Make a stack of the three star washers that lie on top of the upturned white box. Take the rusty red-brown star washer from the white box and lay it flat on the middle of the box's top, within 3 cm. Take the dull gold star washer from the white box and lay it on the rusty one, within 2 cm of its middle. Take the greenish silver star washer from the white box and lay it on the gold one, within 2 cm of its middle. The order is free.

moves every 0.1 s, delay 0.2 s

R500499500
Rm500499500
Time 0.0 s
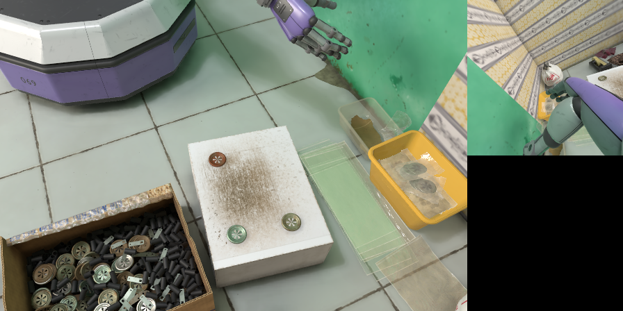C554 R550620416590540515512510401093t515490622i521603619m504605623r487605619l472601598e481590449

Ri498500500m500485501r500493502l500498501
Ri496500500m500461494r500464501l501481507
Ri495500500m501443477r501442485l504457503
Rm502450466r503440464l509440482
Rm502472471r504463462l509453467
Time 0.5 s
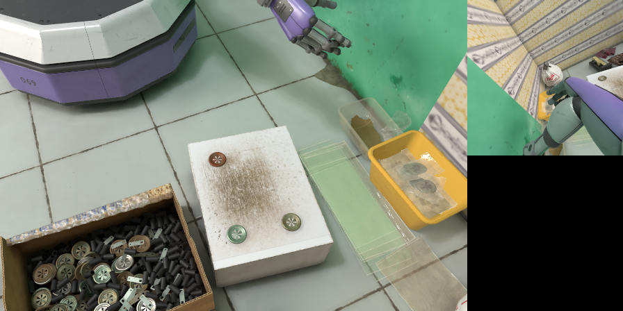C554 R550620416590540515512510401079t515490622i517603619m504565617r487569620l473580605e481590449

Rm501490485r503485473
Rm501497494r501497492l502495488
Rr500499494l502498494
R496504495501503501500t500504500i500497501
R491511487501507504500t500508500i499494502
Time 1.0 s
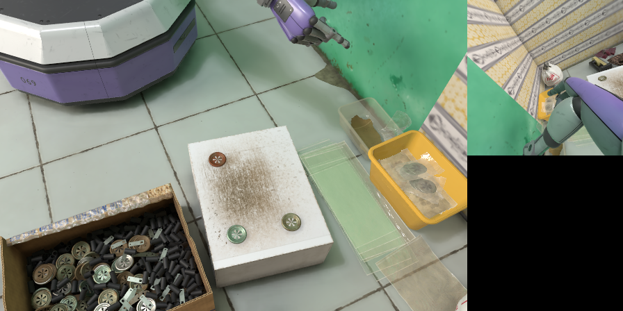C554 R550620416590540515512510401065t515490622i516603619m506536587r491532581l481533574e481590449

R484517479502511506500t500510500i499491502r500500499
R479522473503514508500t500510499i499490502
R475524472503516509500t500509496i500491498
R473525472503517510500t500511489i500492493
R471524475503517509500t500510487i500491488
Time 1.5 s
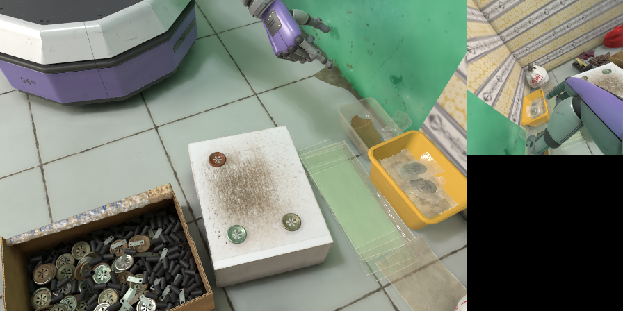C554 R542630405587550500491514401044t515504621i515591621m507536587r491531578l482532571e480593446

R469523476503517509500t500507490i500494491
R468522478503517510500t501505495i501496493
R466522479503517510500t500503499i500497500r500500499
R465521482503517510500t501513497i502486497m500499497r500499496l501500498
R464520484503518510500t500501499i501498497m499500500r500500499l500501500
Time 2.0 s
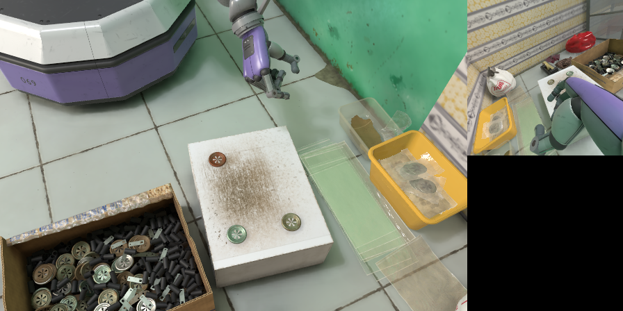C554 R525642392574563479461516409027t516516608i515581609m507536587r491531578l482532571e479598443

R463519486503518510500t501507498i501494497m500499498r500499498l501500499
R462518487503517510500t500498499i500502498m500501501r500500501l500501502
R461517489503517510500t500496500i500504498
R461516492503517511500
R461514494503516511500t500496501
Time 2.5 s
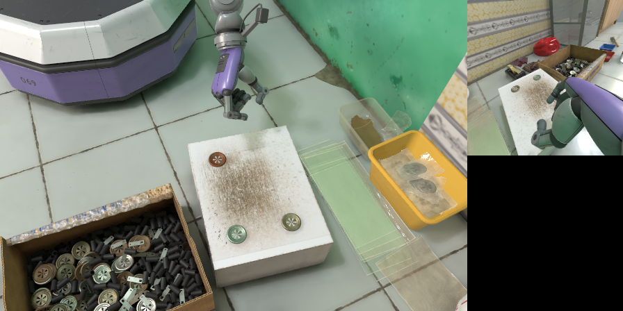C554 R505653384554576463433511426020t516521606i517575606m506536586r491531578l481532570e478602439

R462512496502516510500
R466510498502515509500l501500500
R474507499502512507500
R483504500501507505500
R493502500
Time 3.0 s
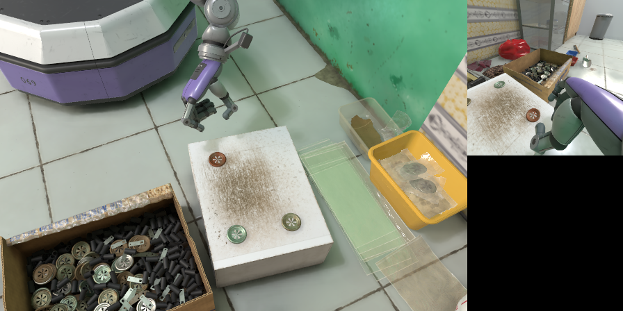C554 R488659382532584456417502445025t516517607i517579605m506536586r491531578l482532570e477605437

R498501500500501501500
R500500500
hold
R500502500
R500509500e501509500
R500516500e500517500
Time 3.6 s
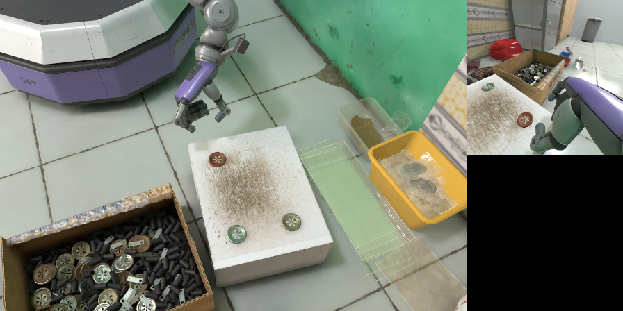C554 R485660382527585455414500448025t516517607i517579605m506536586r491531578l482532570e477606436

R500518500e500518499
R500513500e500513499
R500506500
hold
hold
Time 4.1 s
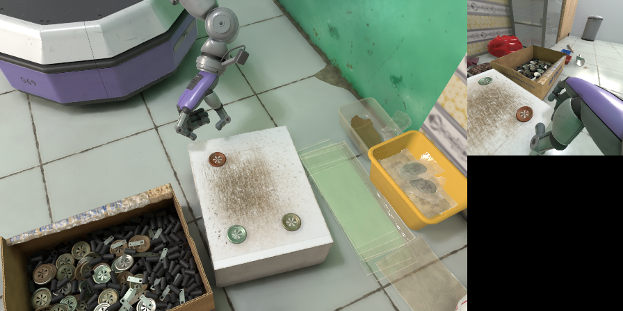C554 R485667382527585455414500448025t516517607i517579605m506536586r491531578l482532570e477613436

hold
R501500498
R505503491
R509506483
R512510479
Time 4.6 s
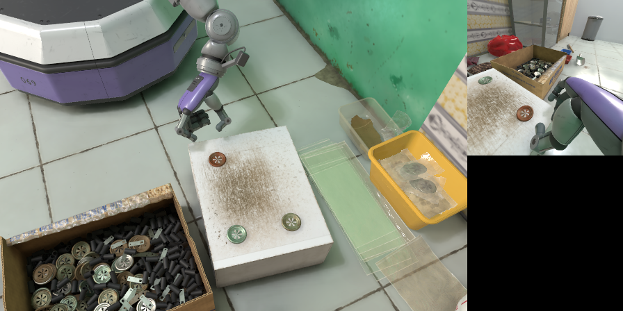C554 R485668380527585455414500448025t516517607i517579605m506536586r491531578l482532570e478614435

R512512480
R509512485
R505512491
R502510496
R500508499
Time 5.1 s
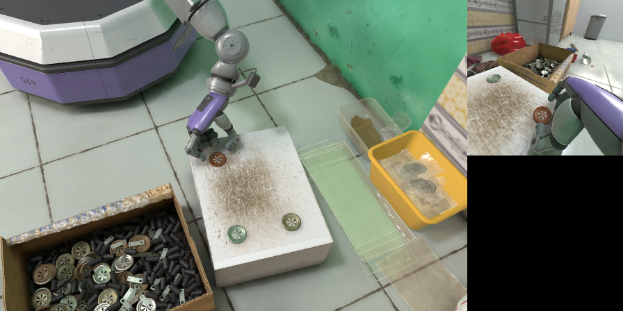C554 R490674372527585455414500448025t516517607i517579605m506536586r491531578l482532570e483620426

R500505500
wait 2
Rt498499500
Rt499502499i500499500
Rt499504498i500496501
Rt499505498
Rt499505498i500496500
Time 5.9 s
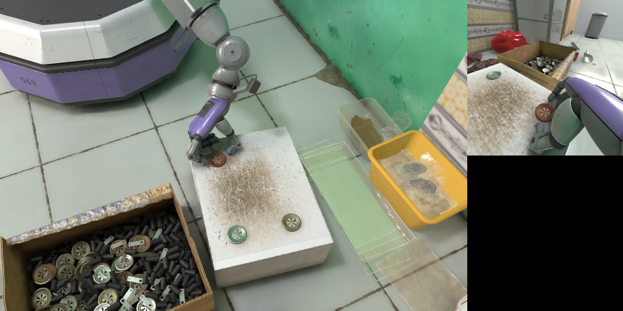C554 R491676372528585455414500448024t518518606i517578605m506536586r491531578l482532570e483622426

Rt500505499i500495500
Rt500505499
Rt501504500i500496501
Rt500498500i500500501
Rt500500499i500498500m500499499r500500498l501500499
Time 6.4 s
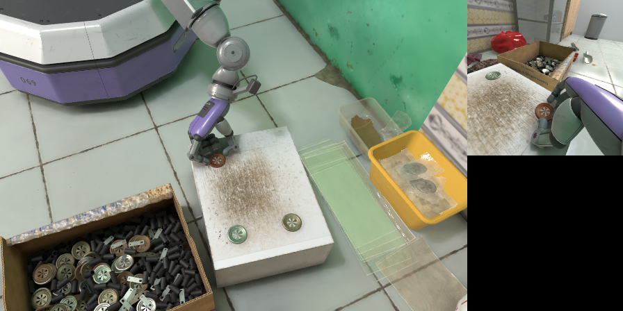C554 R490676372527585455414500448014t517526604i517573605m506536586r491531578l482532570e483622426

Rt500502499i500496499m500498496r500499496l501499496
Rt500503499m500498496r500499496l502499496
Ri500496499m500498496r500499496l502499496
R500500500t500504499m500498496r500499496l501499496
R500497500m500499496r500499496l501499496
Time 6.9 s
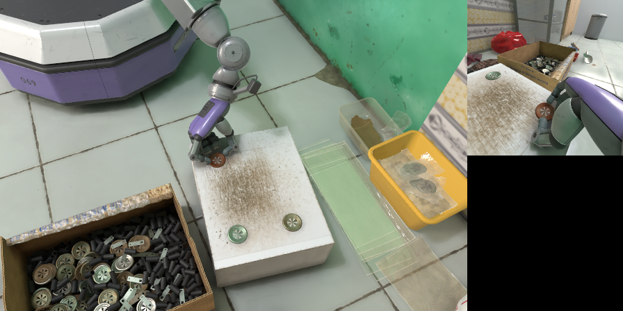C554 R490676372527585455414500448013t517525604i517571604m506534582r492530574l483531566e484622426

R500493500m500499496r500499496l501500497
R500487500t500503499m500499496r500499496l501500497
R500485500t500501500i500498500m500500497l500501499
R500489500m500501499r500501498l500501501
Rt500502500m500501501l500500503
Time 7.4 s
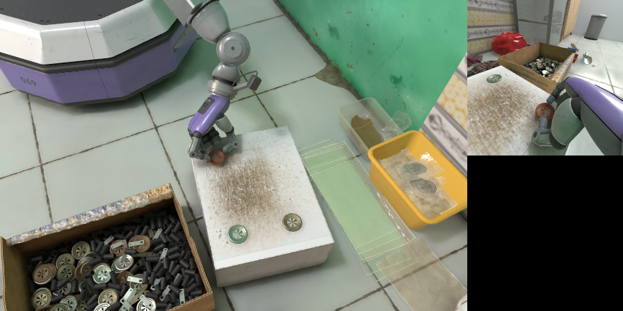C554 R490672372527585455414500448011t517526604i517572605m506533576r492529569l483531560e483618426

Ri500497499r500501500
hold
R501499499
R509497491500499500500
R520495482
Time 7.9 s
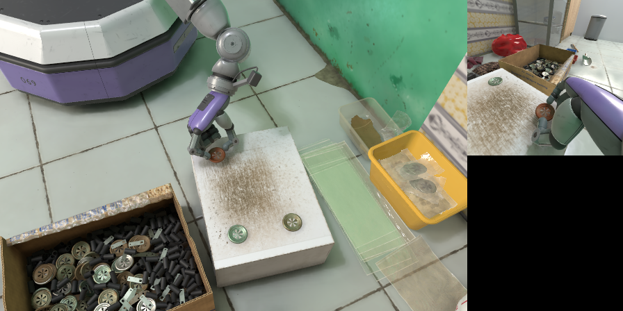C554 R491670371527585455414500448012t517525604i517571605m506533577r492530570l483531562e483617426

R531497472500498500500
R537500467500497500500
R534504469
R527507475500498499500
R517510484t501503499
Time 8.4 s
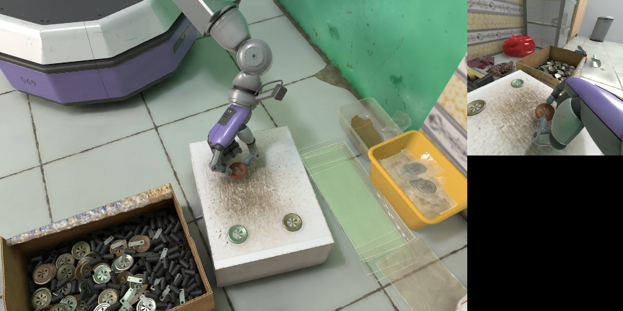C554 R505670358528585456416500446012t517525604i517571605m506533577r492530570l483531562e497618413

R510511490499499500500m500500501
R504509496499499500500t500502499
R501505499i500498499
R500502500t500501500i500499500r500500499
R500501500t500499500i500501500m500500499r500499500l501500500
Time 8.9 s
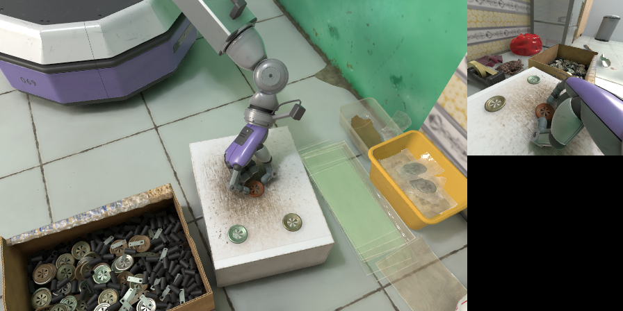C554 R511675353529585456417500444012t517525604i517571605m506533578r492530570l483531562e501623409

Rr499500500l500500499
Rt500498500i500502500r500501500l499500500
Rr500501500l500500501
R500500500t499497501i499503500l501500501
R500499500t500499500l501500500
R501494499t499496502i499504500m500500501l500500501
R503488497t499495502i499505501m500501505r500500502l500500502
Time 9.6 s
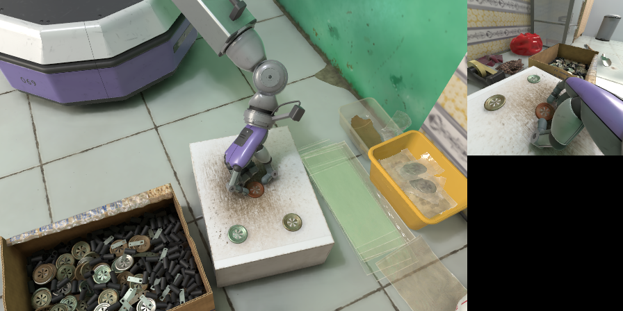C554 R511676353530585456417500444016t517523605i517574605m507533577r492531571l483530562e501624409

R508484492t499495502i499504500m500502507r499501503l500500504
R514484485i500502500m500502507r499501503l500500504
R522488477499500499500m500502505r500501503l500500504
R527492472r500500502l500501502
R525498474m500501502r500500502l501501502
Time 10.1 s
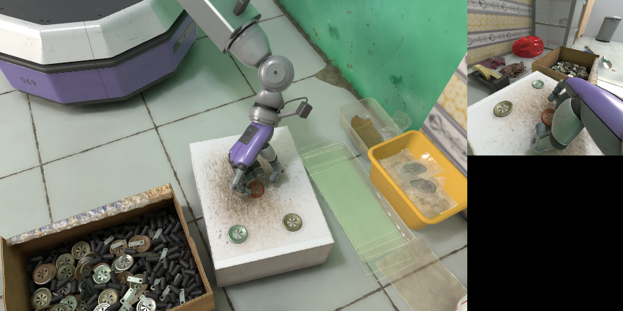C554 R515670349530585456417500444025t516517607i516579605m507535584r491531574l482530566e506618403

R519502480499500499500l501501502
R510502489r500500502l500501502
hold
R500499500l500501502
hold
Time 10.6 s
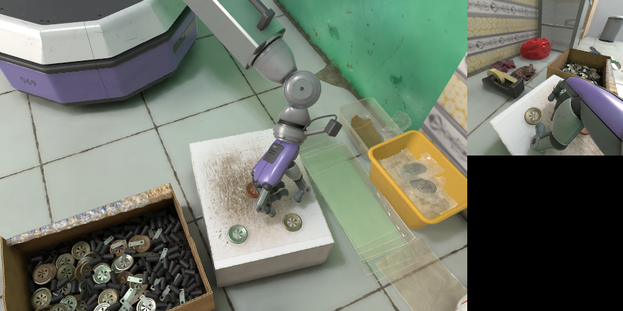C554 R525669339531584455417500444025t516517607i516579605m507536587r491532578l482531569e514620395

Rl500501501
hold
R500498500
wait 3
R505504493
R510510487
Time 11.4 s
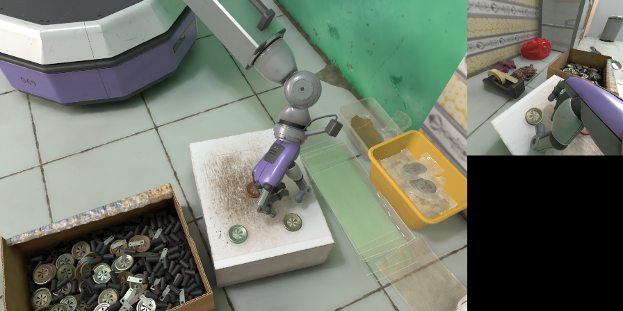C554 R525669339531584455417500444026t516517607i516579605m507536587r491532578l482532570e514619395

R509513487
R505511493
R502509497
R501506500
R500503500
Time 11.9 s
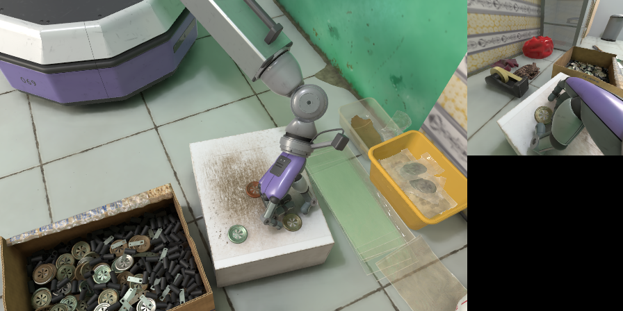C554 R528674334531584455417500444026t516517607i516579605m507536587r491532578l482532570e518625391

hold
Rt500501499i500498500
Rt500504498i500495500
hold
Rt500504498i500495500
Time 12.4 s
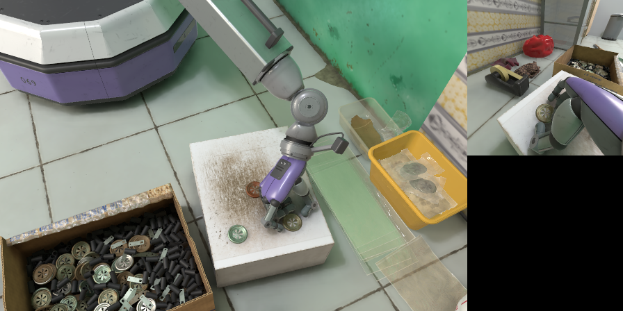C554 R528675334531584455417500444023t517519606i516578605m507536587r491532578l482532570e518625391

Rt501505499i501495500
Rt501505499i501495500
Ri500495500
Rt500499500i500499500
Rt499502499i500497499m500499498r500499497l501500499
